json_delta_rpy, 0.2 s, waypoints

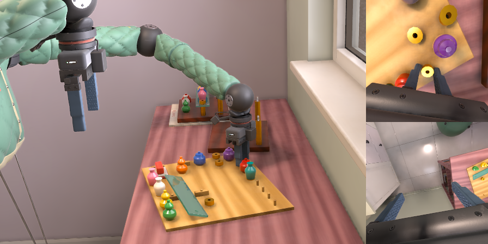R 523 -526 1180, 0 0 -100, 0 100 0, 110. L 833 165 786, 0 0 -100, 55 83 0, 31. Base. Camera 755 -1461 1463, -6 95 -31, 100 4 -7

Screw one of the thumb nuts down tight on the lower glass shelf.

{"right": {"position": {"x": 0.4, "y": 0.1, "z": -0.1}}, "left": {"position": {"x": 0.1, "y": 0.1, "z": 0.0}, "rotation": {"roll": -0.1, "pitch": 0.0, "yaw": 0.0}, "grip": 0.16}}
